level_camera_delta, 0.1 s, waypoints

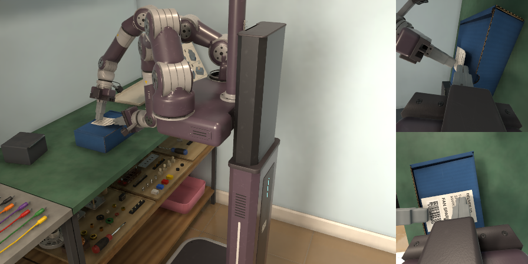R -416 637 1433, -18 91 -38, -90 1 43, 0. L -332 640 1400, -77 32 56, 30 95 -13, 0. Base. Camera 731, 0 44 90, 100 0 0

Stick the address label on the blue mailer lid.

R499513498500500501500 L500500500499500501499 B500500499
